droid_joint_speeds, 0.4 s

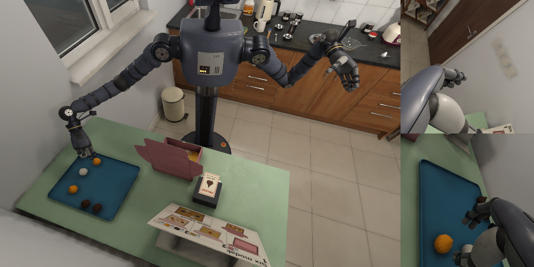R joints -1 50 29 67 84 -76 -81, 438 -609 97, 20 -4 -98, 77 63 13, 46, tips 15 16 125, 24 77 125, 6 77 126, -10 41 66, -21 39 60. L joints -16 44 90 131 83 -91 92, 310 510 503, 85 -50 -18, -45 -86 25, 96, tips 15 12 123, 21 -106 124, 4 -106 125, -13 -107 122, -28 -104 102. Torso joints 831. Base. Camera 934 -46 970, -59 1 -81, -2 100 2

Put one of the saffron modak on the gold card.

[0.03, 0.01, -0.01, -0.04, 0.00, 0.00, -0.06, 0.52, 0.000, 0.000, 0.000, 0.000, 0.000, 0.000, 0.000, 0.000, 0.000, 0.000, 0.000, 0.000, 0.000, 0.000, 0.000, 0.00, 0.00, 0.00, 0.01, 0.00, 0.00, 0.01, 0.00, 0.000, 0.000, 0.000, 0.000, 0.000, 0.000, 0.000, 0.000, 0.000, 0.000, 0.000, 0.000, 0.000, 0.000, 0.000, 0.000, 0.000, 0.000, 0.000]
